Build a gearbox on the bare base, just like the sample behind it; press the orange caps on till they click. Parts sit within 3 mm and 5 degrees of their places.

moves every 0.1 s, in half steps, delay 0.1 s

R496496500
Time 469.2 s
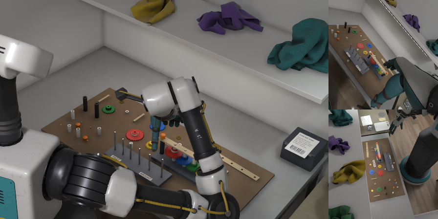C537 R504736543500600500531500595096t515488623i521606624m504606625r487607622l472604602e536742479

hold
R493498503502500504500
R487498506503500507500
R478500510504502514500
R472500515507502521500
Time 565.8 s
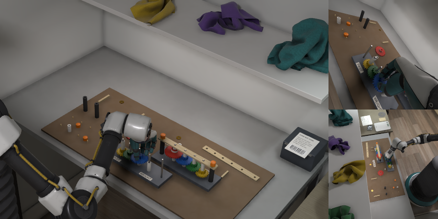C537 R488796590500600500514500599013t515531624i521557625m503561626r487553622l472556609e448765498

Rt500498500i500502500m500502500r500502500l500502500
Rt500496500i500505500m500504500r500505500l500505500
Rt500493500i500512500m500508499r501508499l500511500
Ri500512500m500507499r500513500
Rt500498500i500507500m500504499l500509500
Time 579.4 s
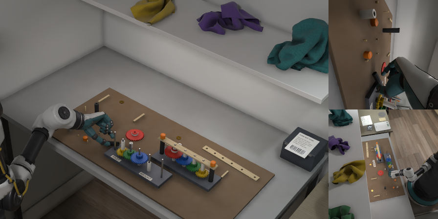C537 R463805616572567480526500597016t515525624i515568625m506544575r490540566l479539559e393786531

R497508499
hold
hold
Rt500503500i500496500
hold
Rt500503500i500496500
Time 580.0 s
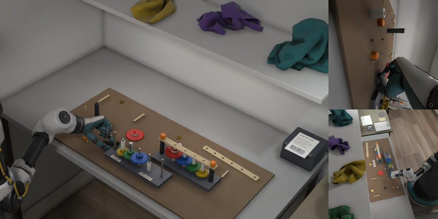C537 R463808616572567480526500597013t515527624i515566625m506544575r490540566l479539559e393786531

Rt499503500i500496500
Ri500496500
Rt500503500i501496500
Rt500503500i500496500
R498498501t500503500i500496500
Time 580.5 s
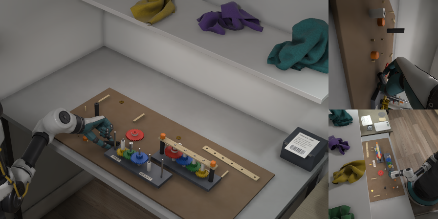C537 R463808616572567480526500597006t515531624i516560625m506544575r490540566l479539559e393786530

Rt500503500i500496500
Rt500504500
Rt500501500m500500499
Rt501504499i501495498m500500497r500500498l500500498
Rr500500497
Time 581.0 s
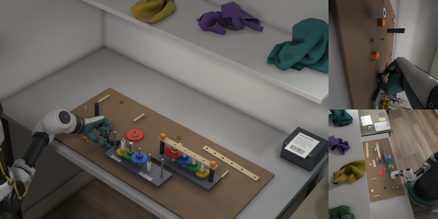C537 R463808616572567480526500597003t515533624i516558626m506544574r490540566l479539559e393786531

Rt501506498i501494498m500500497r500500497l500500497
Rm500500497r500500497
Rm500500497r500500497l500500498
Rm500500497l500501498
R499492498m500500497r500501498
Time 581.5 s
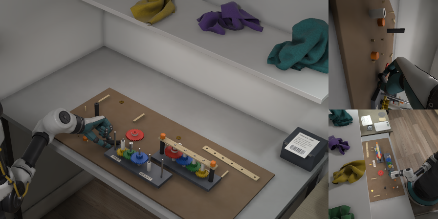C537 R463808616572567480526500597001t515534624i516556625m506544569r490540561l479539555e393786531

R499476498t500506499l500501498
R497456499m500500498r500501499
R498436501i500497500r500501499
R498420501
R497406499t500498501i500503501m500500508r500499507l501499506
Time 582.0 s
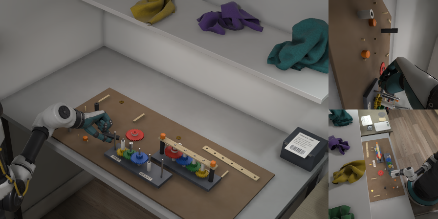C537 R463798616572567481526500597000t515539623i517552624m507544566r490541559l478541553e394786534

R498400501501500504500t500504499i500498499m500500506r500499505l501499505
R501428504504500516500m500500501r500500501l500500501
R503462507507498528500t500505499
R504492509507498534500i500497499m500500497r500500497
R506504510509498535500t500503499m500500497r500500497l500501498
